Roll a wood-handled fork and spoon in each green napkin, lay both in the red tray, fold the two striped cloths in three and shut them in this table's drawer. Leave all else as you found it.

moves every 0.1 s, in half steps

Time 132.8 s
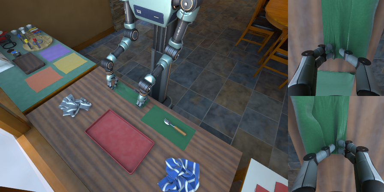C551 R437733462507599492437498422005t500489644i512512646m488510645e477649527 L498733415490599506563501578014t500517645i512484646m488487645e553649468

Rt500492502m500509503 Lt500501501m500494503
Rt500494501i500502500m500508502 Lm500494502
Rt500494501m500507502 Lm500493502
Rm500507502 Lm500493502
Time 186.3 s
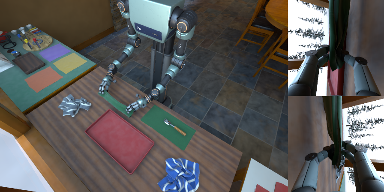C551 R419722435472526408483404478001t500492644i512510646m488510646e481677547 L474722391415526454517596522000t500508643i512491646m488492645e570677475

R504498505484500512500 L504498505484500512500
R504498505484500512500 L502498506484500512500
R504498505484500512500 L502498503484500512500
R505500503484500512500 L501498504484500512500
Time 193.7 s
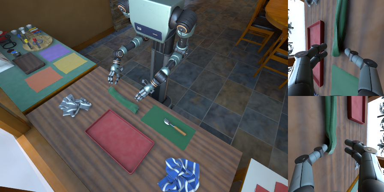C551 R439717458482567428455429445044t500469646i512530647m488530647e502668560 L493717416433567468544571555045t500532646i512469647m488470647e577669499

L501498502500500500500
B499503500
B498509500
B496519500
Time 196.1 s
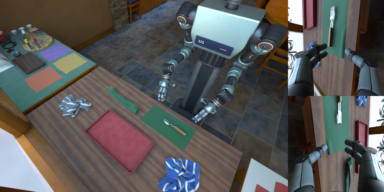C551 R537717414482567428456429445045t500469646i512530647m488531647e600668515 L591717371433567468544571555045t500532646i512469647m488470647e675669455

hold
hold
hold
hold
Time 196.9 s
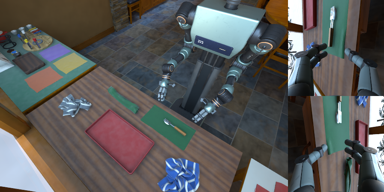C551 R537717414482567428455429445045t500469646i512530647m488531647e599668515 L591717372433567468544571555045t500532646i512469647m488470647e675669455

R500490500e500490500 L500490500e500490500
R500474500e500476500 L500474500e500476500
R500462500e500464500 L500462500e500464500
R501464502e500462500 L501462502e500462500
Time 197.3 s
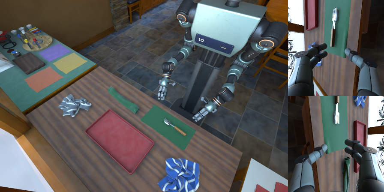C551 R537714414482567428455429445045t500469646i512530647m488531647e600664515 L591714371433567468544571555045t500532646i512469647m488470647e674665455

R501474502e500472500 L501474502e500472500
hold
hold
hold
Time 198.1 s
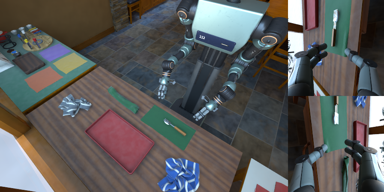C551 R536710414484571431453433442043t500470646i512530647m488530647e599662514 L591710371436571471547567558044t500531646i512470647m488470647e674662454

R481518489528502483500t500502500i500498500m500499500 L492516481522498476500t500497499i500502499m500502499
R481518489529502482500t500507498i500494499m500494499 L492518481523498474500t500492498i500507499m500507499
R483518491531502481500t500502500i500497500m500497500 L491518482523498474500t500498500i500502500m500502500
R484518492530502484500t500504500 L492518483523498474500t500497500i500502500m500502500
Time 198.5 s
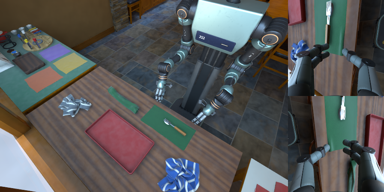C551 R533715412493585448445453430033t500475645i512525646m488525646e590667504 L589715367450585482556547568032t500525645i512475646m488476646e665667444

R484518492530502484500t500509498i500493499m500493499 L495516484523498474500t500491498i500507499m500507499
R485518491529502482500t500503500i500496500m500496500 L495516484523498474500t500497501i500504501m500504501
R485516491529500482500t500501501m500496501 L495518484523498474500
R484518492529500482500t500502500i500498500m500498500 L494518482523498474500t500499500i500501500m500501500
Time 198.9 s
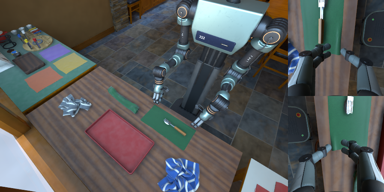C551 R530719411502594465441473424025t500479645i512521646m488521646e579670493 L588719364465593495561527574025t500521645i512479647m488479647e656669432

R484518492528502483500t500510497i500493498m500493498 L494518482523498474500t500490497i500508498m500508498
R484518492528502483500t500504500i500496500m500495500 L495518484522498476500t500498500i500502500m500502500
R485518491528502483500t500498501i500501500m500500501 L495518484522498476500t500497499i500504499m500504499
R485516491528502483500t500503500i500497500m500496500 L495516484521498478500t500502502i500500501m500501501
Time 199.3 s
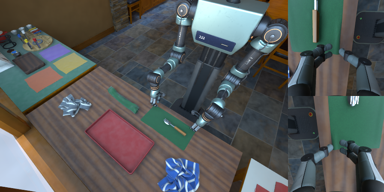C551 R526724409515598486438499422017t500483645i512517646m488517646e568669481 L587723361484598512563501578016t500516644i512483646m488483646e647669418

R491510495518500491500t500500501i500500501m500499500 L497508490515498486500t500497499i500503499m500503499
Rt500508498i500494499m500494498 Lt500490497i500508498m500508498
R502498503500500500500t500499500i500500501m500499500 L502498503t500499500i500501500m500501500
R504496505t500497501m500501501 Lt500496499i500504499m500504499
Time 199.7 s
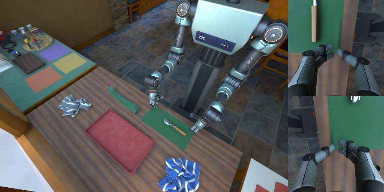C551 R525725409518598492438505422010t500487644i512515646m488514645e563668477 L587724360488598516562494578007t500512643i512487645m488488645e644668412

Lt500507503i500496502m500496502
R500502500 L500504500t500505502
R499524498 L500526500
R500546500 L501544502
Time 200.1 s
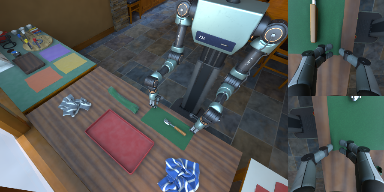C551 R525728409518598492438505422015t500483645i512516647m488516647e563668477 L587728360488598516562495578015t500516645i512484647m488485647e644668412

R502540503 L501540502
R502522503 L501522502
R501508502 L501508502
R501504502 L501504502
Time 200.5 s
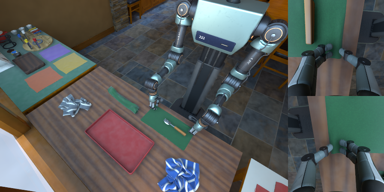C551 R525732409518598492438505422015t500483645i512516647m488515646e563668477 L587732360488598516562495578015t500517645i512484647m488485647e644668412

L502502503
R504502505 L504500505m500499500
R506502508 L506500508
R509502511m500502501 L507500509
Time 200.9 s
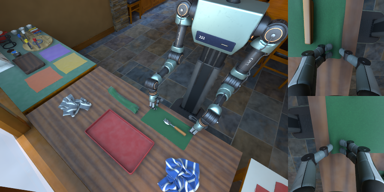C551 R526732409518598491438505422015t500483645i512516647m488515646e563668477 L587733360488598516562495578016t500517645i512484647m488484646e645668412

R513502513 L510500513
R514502515 L511500514
R514502517 L512500516
R515502519 L512500516
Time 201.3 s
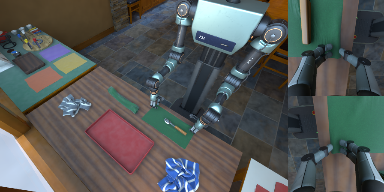C551 R528732412518598491438504422016t500483645i512516647m488516646e565669479 L589732363488598516562495578016t500517645i512484647m488484646e646668415

R515502519 L514500517
R516502520 L515500519m500500501
R516502520 L515500519
R516502520 L515500519
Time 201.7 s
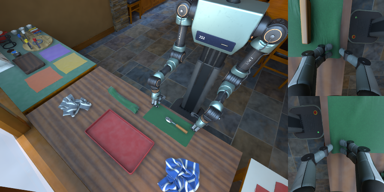C551 R530732415518598491438504422016t500483645i512516647m488517647e568669482 L592732366488598516562495578016t500517645i512484647m488483647e648669418

R516502520 L516502520
R516502520 L515502519m500501500
R516502520 L515502519
R515502519 L515502519
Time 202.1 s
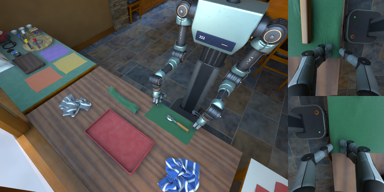C551 R533732418518598491438504422016t500483645i512516647m488517647e571670486 L595732369488598516562495578016t500517645i512484647m488483647e651669422

R514502517m500500501 L514502517m500501500
R512502516 L512502516
R513502513m500499500 L510500513
R511500511 L507498512m500501500
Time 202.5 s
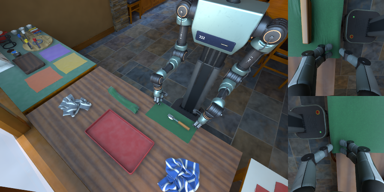C551 R535732421518598491438504422016t500483645i512516647m488517647e573670488 L596732371488598516562495578016t500517645i512484647m488484647e653670425

R507484509 L505484509
R505470506 L505468506m500501500
R504472505 L502470503
hold
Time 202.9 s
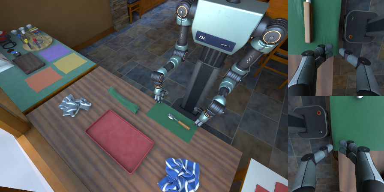C551 R536728422518598492438505422015t500483645i512516647m488516647e575670489 L597728373488598516562495578015t500517645i512484647m488485647e653670426

hold
Lm500499500
hold
hold
R504498505489500509500t500498500i500502500m500501500 L505498503489500509500t500502500i500499500m500499500
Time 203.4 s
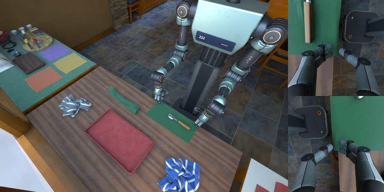C551 R536728422518598492438505422015t500483645i512516647m488516647e575670489 L597728373488598516562495578016t500517645i512484647m488484647e653670426

R507498509478500514500t500497500i500503500m500503500 L512498506479500519500t500503500i500498500m500498500
R511498514472500519500 L516498510474500523500i500498500m500498500
R510498513470498521500t500497500i500503500m500503500 L516498510474502523500t500503500i500497500m500497500
R509498511470498521500 L512500509474502523500
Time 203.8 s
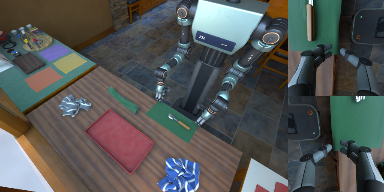C551 R537728423508597478438487423021t500481645i512518647m488518647e583669499 L599728373476597503562513578020t500519645i512482647m488482647e661669437

R506500511472500519500t500498500i500503500m500503500 L509500505474500525500t500502500i500497500m500497500
R505500509472500519500i500502500m500502500 L508500507474500525500
R506500508472500519500t500498500i500502500m500502500 L509500508474500523500t500502500i500498500m500498500
R507502509472500519500 L507502509474500523500
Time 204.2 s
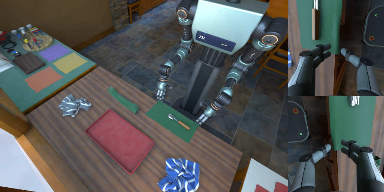C551 R538728424494590456443461428026t500478645i512521647m488521647e592665510 L601728374459590484558539572026t500522645i512479647m488479647e671665447

R507506509472500519500t500498500i500502500m500502500 L507506509474500523500t500502500i500498500m500498500
R506510508472498519500 L506510508476502521500
R505514506474498518500t500498500i500502500m500502500 L505514506476502521500t500502500i500498500m500498500
R505518506475500520500 L504518505476500521500
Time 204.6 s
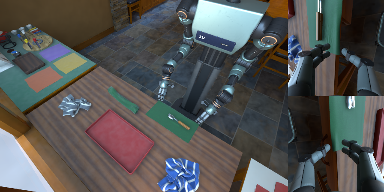C551 R539730426483578440450441437030t500476645i512523647m488523647e597661519 L601730376445578470551560562029t500524645i512477647m488477647e678661454

R504518505475500520500t500498500i500502500m500502500 L505520503478500520500t500502500i500498500m500498500
R501520502484500512500i500501500 L503520500484500512500
R496522498494500505500i500501500 L500522497
R492522493 L494520492498500501500t500501500i500499500
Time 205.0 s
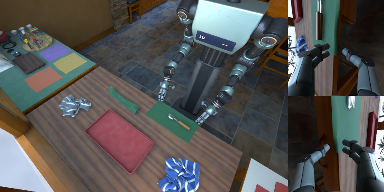C551 R539734426476569431456429445033t500474645i512524647m488524647e597660522 L602734376439569462544571555033t500525645i512476647m488476647e681660455

R493520491 L491518489
R489510486 L489512486
R485502481 L485504481
R484498480 L485498481
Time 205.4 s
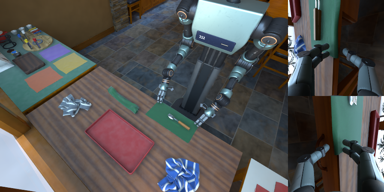C551 R536737423476569431456429445033t500474645i512525647m488525647e595662519 L599737373438569462544571555034t500526645i512475647m488475647e679662452

R486498483t500503500i500497500m500497500 L486496483t500497500i500503500m500503500
R493494491t500504499i500497499m500497499 L493494491t500497499i500503499m500504499
R499488498t500503500i500496500m500496500 L499488498t500497500i500504500m500504500
R502482503i500498500 L502482503t500499500i500501500m500502500
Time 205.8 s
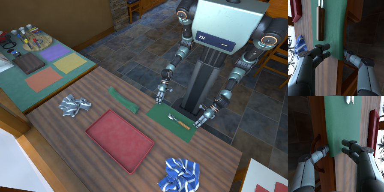C551 R535736421476569431456429444028t500477645i512522646m488522646e593663518 L598736371438569462544570555029t500524645i512478646m488479646e678663451

R504478505t500505499i500496499m500496499 L504478505t500495499i500504499m500504499
R502480503t500504500i500495500m500495500 L502482503t500496500i500505500m500504500
R499482498t500504500m500495500 L500484500m500505500
R498486497t500503501i500496501 L498486497t500497501i500504501
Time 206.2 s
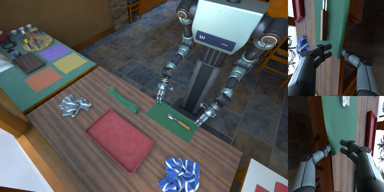C551 R535732421476569431456429445019t500481645i512518646m488517646e595662519 L598732371438569462544570555021t500520645i512482646m488482646e679662452

R498490497t500504500i500496500m500497500 L496488495t500496501i500504500m500504500
R499494498t500503499i500497499m500497499 L498492497
Rt500506498i500496499m500495499 Lt500496499i500503499m500503499
Rt500506498i500496499 Lt500493497i500505498m500505498
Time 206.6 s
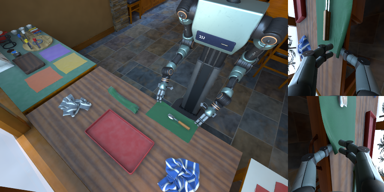C551 R535730421476569431456429445012t500485645i512514646m488514646e595662519 L598730371438569462544571555014t500516646i512486646m488486646e678662452

Rt500505499i500496499m500496499 Lt500499500i500501500m500500501
R500498500t500497501i500501501m500502501 Li500499501m500499501
Rt500497502i500503501 Li500498501
hold
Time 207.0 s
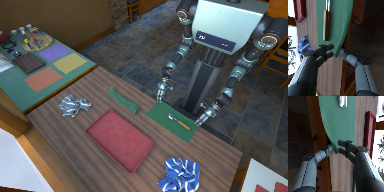C551 R534730421476569431456429445011t500485645i512513646m488513646e595662519 L598730370438569462544571555012t500515646i512486647m488487647e678662452

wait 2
R501502502t500502500i500499500m500499500 L501502502t500498499i500501499m500501499
R502504503t500505498i500496499m500496499 L502504503t500494498i500504499m500504499
R502506503t500502499i500499499m500499499 L502504503t500498499i500501500m500501500
R502506503t500506498i500496499m500496499 L502504503t500495498i500503499m500504499
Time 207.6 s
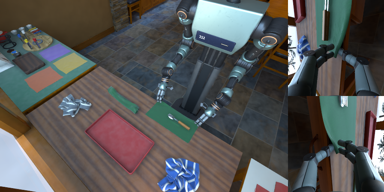C551 R535731421476569431456429445006t500488645i512512646m488511646e595662519 L598731371438569462544571555006t500512644i512488646m488489646e679662452

R501504502t500499500i500500501m500500501 L501504502t500502501i500499501m500499501
R501502502t500504498i500497499m500497499 Lt500497499i500502499m500503499
Rt500508497i500493498m500493498 L500500500t500493498i500505498m500505498
Rt500511496i500491497m500491497 Lt500489495i500509496m500509496
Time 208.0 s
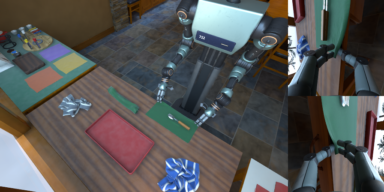C551 R535732421476569431456429445003t500490644i512510646m488510646e595662519 L598732371438569462544571555005t500511644i512489646m488490646e679662452

Rt500508497 Lt500491496m500507497
R500500500t500507498i500494498m500494498 Li500506498m500506498
Rt500507497m500493497 L501500502
hold
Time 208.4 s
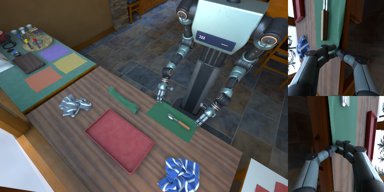C551 R535732421476569431456429445000t500494643i512507645m488507645e595662519 L598732371438569462544571555000t500506643i512492644m488494644e679662452

Rt500508497i500493497 L500498500
R500492497508500494500 L496492498508500494500
R499486496514500489500 L495486497514500489500t500493497
R494478492519500485500m500492497 L494480492519500485500
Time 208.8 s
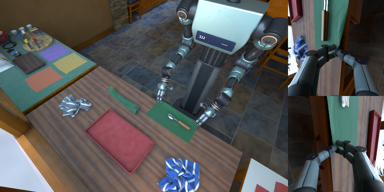C551 R535731421479573435453434441000t500495643i512507645m488507645e594662517 L597731371441573465547566558000t500506643i512493644m488494645e677663451

R491478492520500484500i500492497 L494478492520500484500
R490480490522500483500t500508496 L491478489522500483500i500506498
R491484489524500482500 L491482489524500482500
R490484487525500480500 L492484486525500480500
